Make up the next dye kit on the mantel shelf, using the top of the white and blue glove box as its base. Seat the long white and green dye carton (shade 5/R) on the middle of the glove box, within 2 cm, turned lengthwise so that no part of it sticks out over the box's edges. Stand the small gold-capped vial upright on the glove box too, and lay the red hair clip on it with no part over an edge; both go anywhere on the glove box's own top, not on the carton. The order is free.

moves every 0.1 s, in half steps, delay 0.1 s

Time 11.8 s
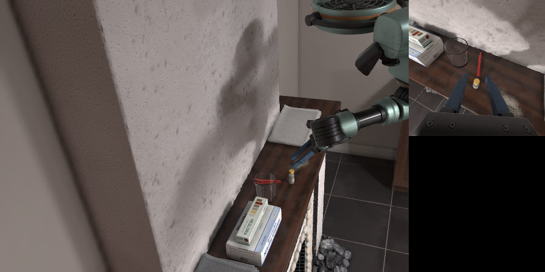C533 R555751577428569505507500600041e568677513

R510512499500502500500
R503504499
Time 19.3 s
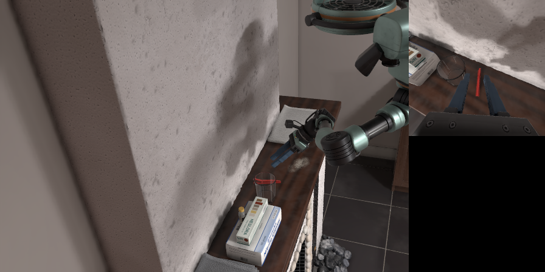C533 R534752579427569503505500600033e572687505

R480562506e499528516
R484542499
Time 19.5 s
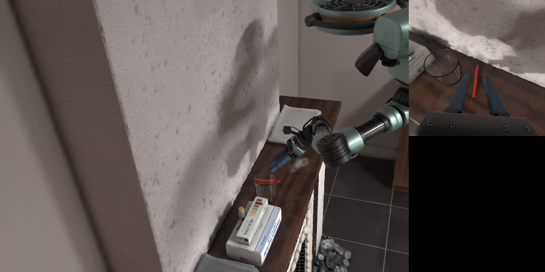C533 R532760580427569503504500600033e572690507

R491522499
hold
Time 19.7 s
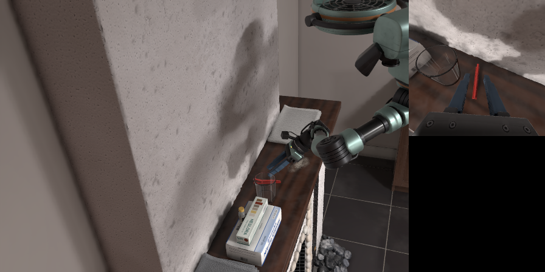C533 R531762580427569503505500600033e572691508

hold
hold
R496512502500502500500
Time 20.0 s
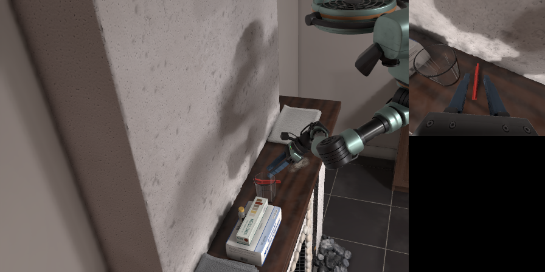C533 R531762580427569504505500600033e572691507

R491526503500504500493e496500509
R488536504500504500500e487482520
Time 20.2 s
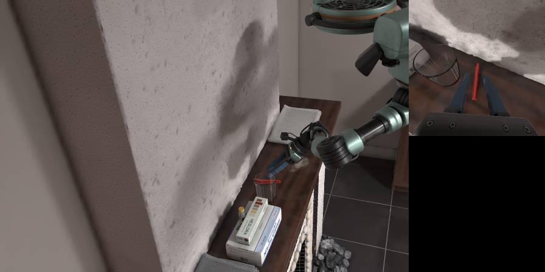C533 R530764580428569504506500600033e572691508

R484538502500504500500e483476529
R487534501e485480526
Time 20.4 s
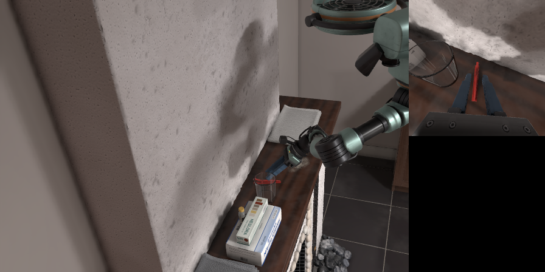C533 R529768580427569505507500600026e570689512

R490524501e489486524
R494514498e493492517
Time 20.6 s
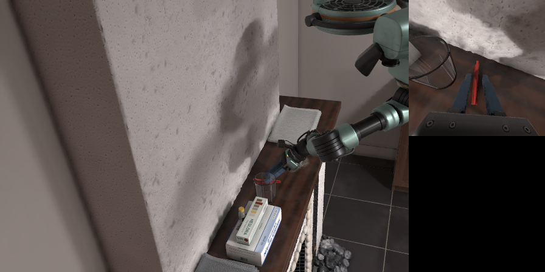C533 R527772581428569506508500600026e568687514

R498508499e497498508
hold
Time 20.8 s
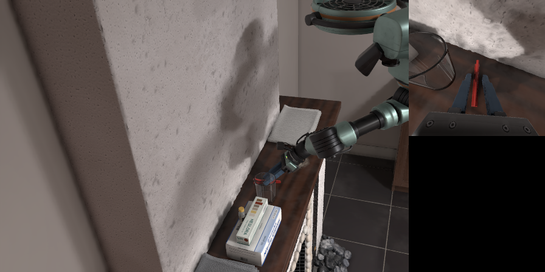C533 R527773580428569506508500600026e568687515

hold
R499502502500500500484
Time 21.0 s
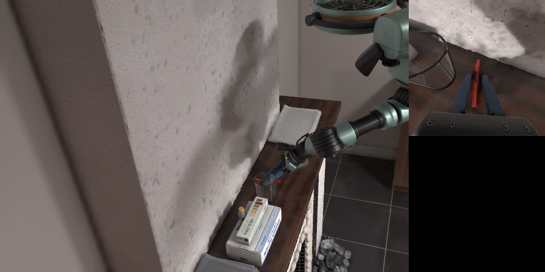C533 R527773580427569506508500600026e568687515

hold
hold
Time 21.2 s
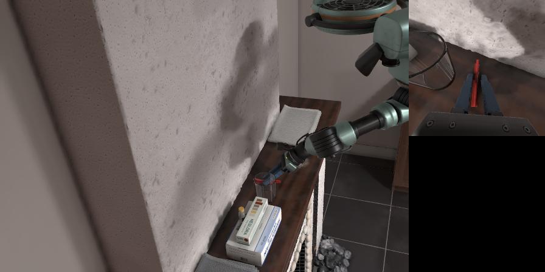C533 R527773581427568506508500600012e568687515

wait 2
R499502497500500500497
hold
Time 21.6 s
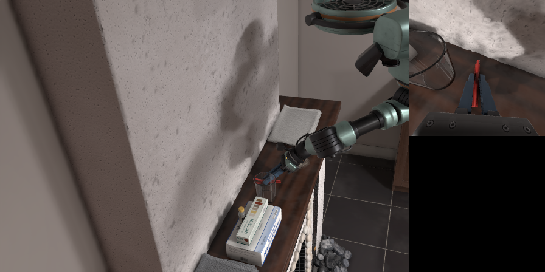C533 R527773581427568506508500600012e568687515

hold
R500502500
R500500500
R500492500
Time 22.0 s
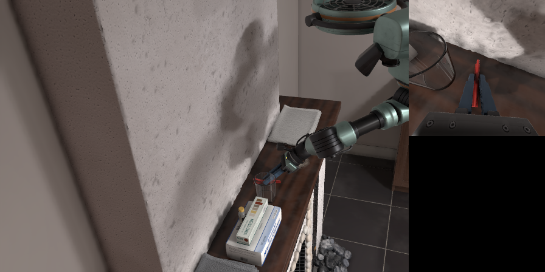C533 R527773581427568506508500600012e568687515

R500480500
R498452499
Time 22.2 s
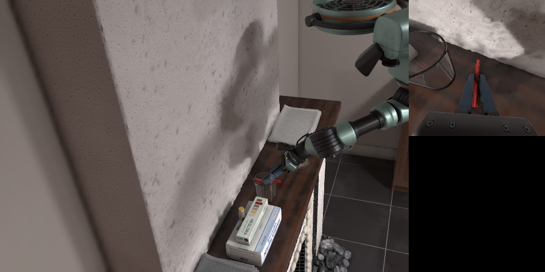C533 R527772581427569506508500600012e568686514

R498426499e499448487
R499408497e500430486
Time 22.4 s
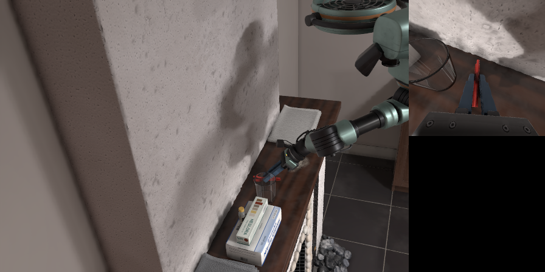C533 R527766580427568506508500600012e568680513

R499402490500498500500
R496412466498488499500
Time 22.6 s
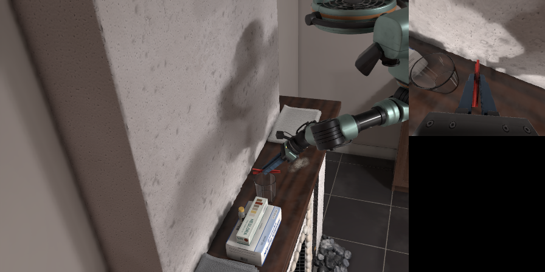C533 R527755580427568506508500600012e569672510

R494428441500476500500
R491452430500468500500e516466472
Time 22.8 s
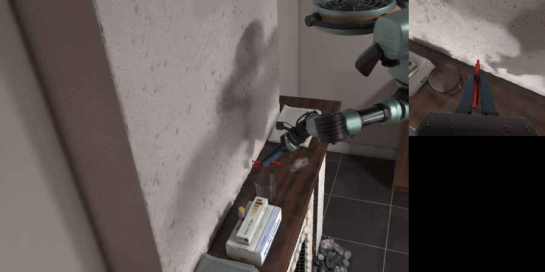C533 R526746575427569501502500600012e571667506

R491470427500464500500e512478482
R492480425500464500500e512488482
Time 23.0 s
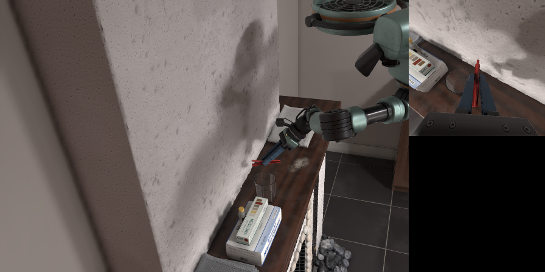C533 R525741567428569492489500599012e572664504

R493484423500464500500
R493488419500464500500
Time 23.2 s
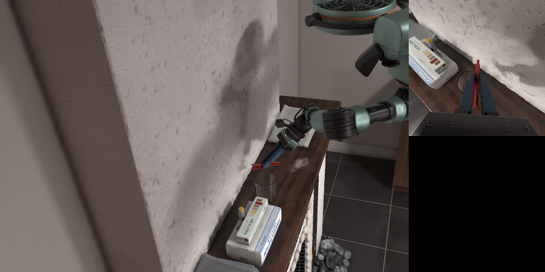C533 R524739559430569482475500597012e574663501

R493492416500464500500
R491496415500464500500
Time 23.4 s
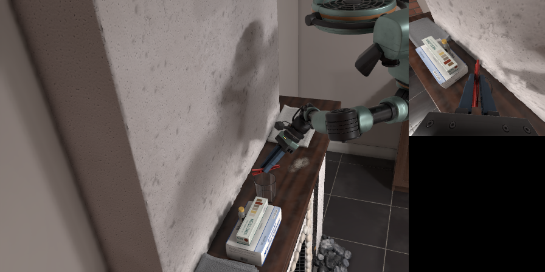C533 R524738549433569473462500593012e576663498

R493498416500464500500
R495502417500464500500e513500484
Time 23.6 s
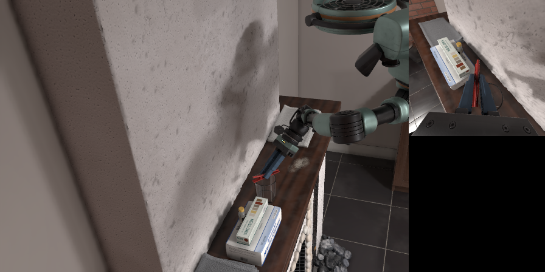C533 R523738540437569464450499586012e578664495

R495506417497464501500
R493508419497464501500
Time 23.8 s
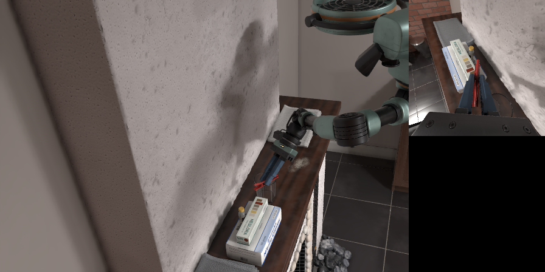C533 R522738531443569455438500578012e579663493

R497512421500464500500
R496514426500464500500
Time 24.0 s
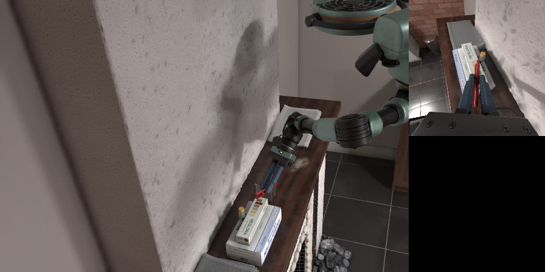C533 R521739522450569448428500569012e580665491

R498520430500464500500
R497530431500466500500
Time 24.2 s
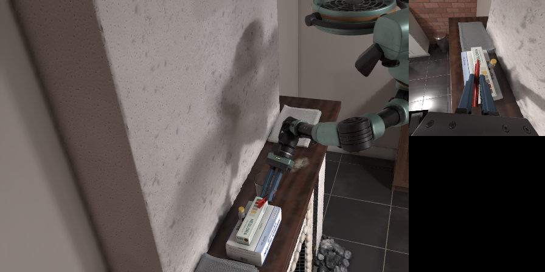C533 R521741514458569441419500558012e581667490

R497538436500472500500
R497546457500484500500
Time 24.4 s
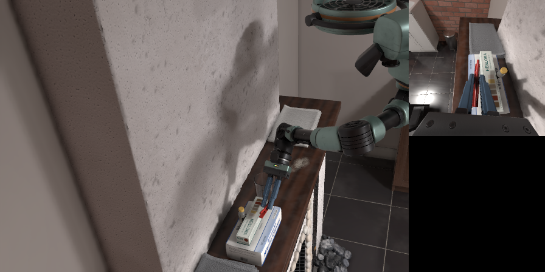C533 R521745506466569436412500548012e581670489

R499550480500494500500
R499544494
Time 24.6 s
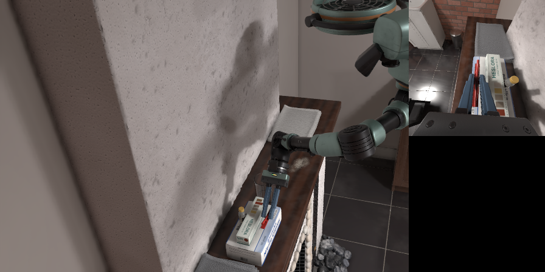C533 R521750502469569435410500543012e581674489

R500534500
R499520502499500502500
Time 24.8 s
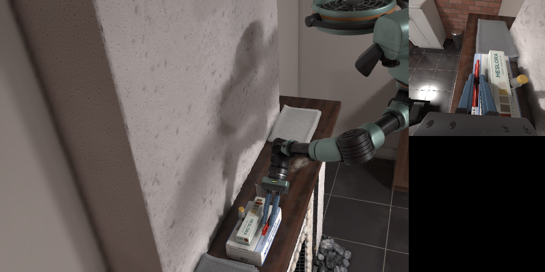C533 R521755502469569435410500543012e581676490

R502512501
R500506500
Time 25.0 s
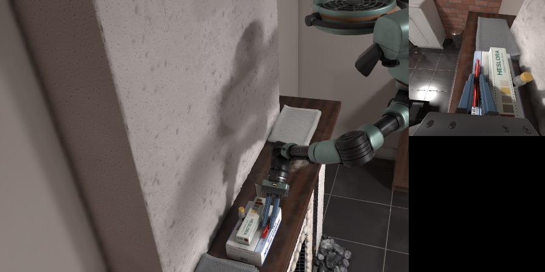C533 R521757502469569434410500543012e580677490

hold
hold
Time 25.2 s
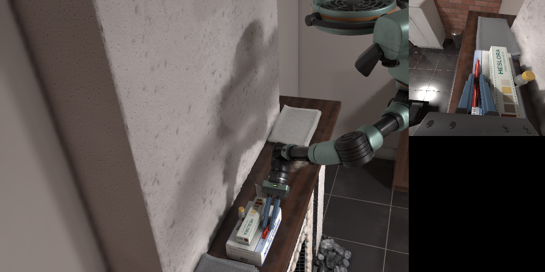C533 R521757502469569434410500543012e580677490

hold
R500500500500500500506
hold
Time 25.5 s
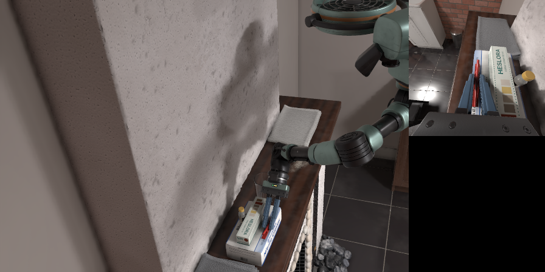C533 R521757502469569434410500543012e580677490

hold
hold
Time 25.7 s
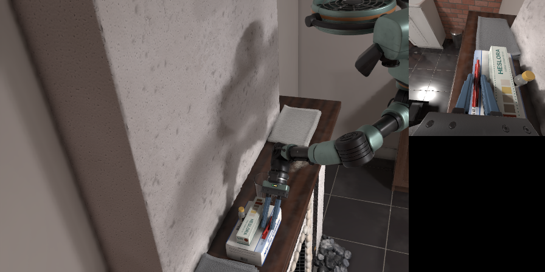C533 R521757502469569434410500543018e580677490

R500496500
R500488500
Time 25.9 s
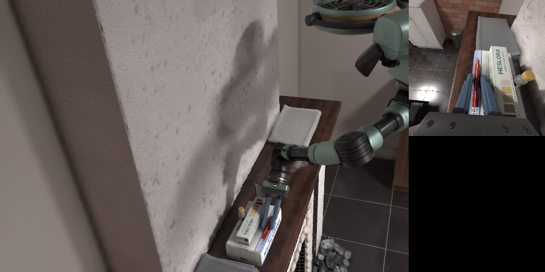C533 R521757502469569434410500543018e580677490

R500470500
R502446501
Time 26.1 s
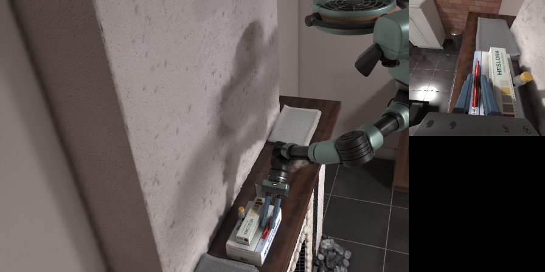C533 R520754502468569434410500543018e581675490

R511432512
R525426528e502454501
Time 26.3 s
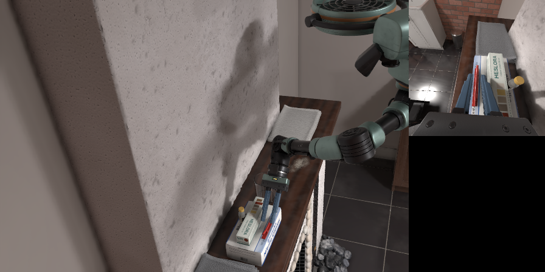C533 R522746503469569434410500543018e582671489

R538432544500500500540e498454506
R544446553500500500540e491446521
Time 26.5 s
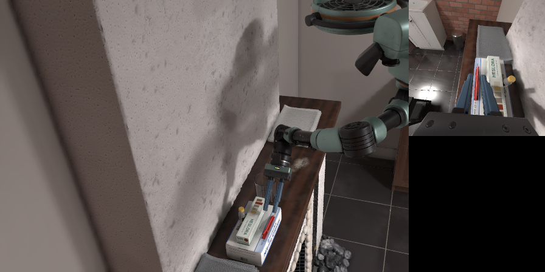C533 R526738508468569435410499543020e582666489

R543462547500500500540e491454525
R530474534498498499540e491468521
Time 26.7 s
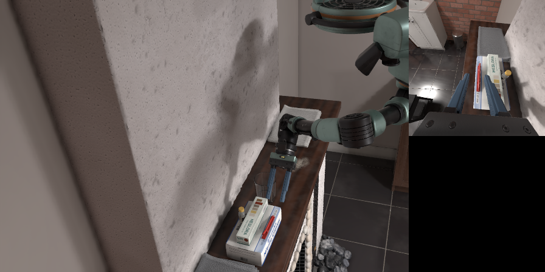C533 R531734513468569435410499543049e581660492

R517486518501498498531e493480517
Re498490506
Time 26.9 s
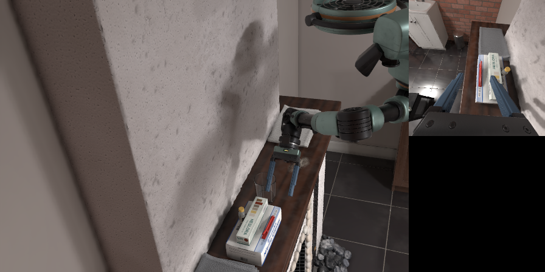C533 R533732515469569434410500543078e580658494

hold
R500500500
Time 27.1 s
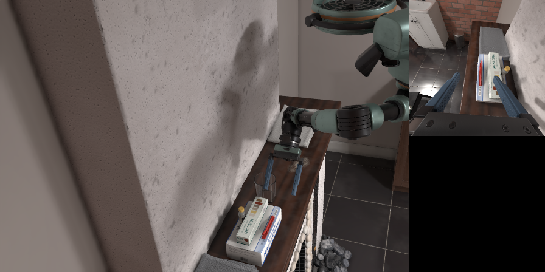C533 R533732515469569435410500543080e580657494

hold
hold
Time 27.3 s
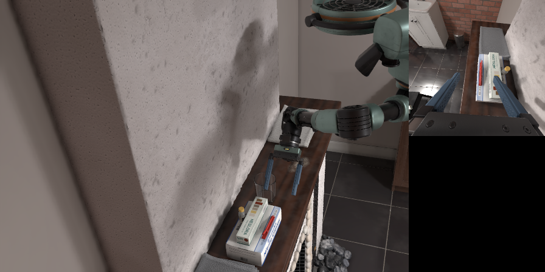C533 R533732515469569435410500543080e580657494

hold
hold
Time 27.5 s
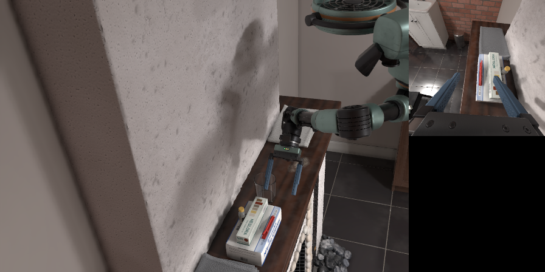C533 R533732516469569435410500543080e580657494

hold
hold
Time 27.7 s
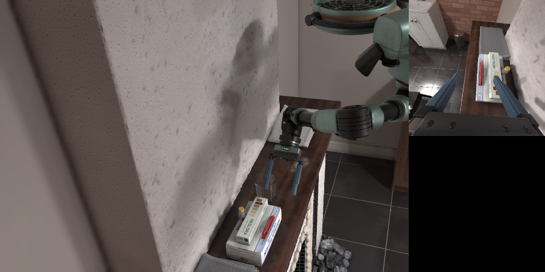C533 R533732515469569435410500543080e580657494

done
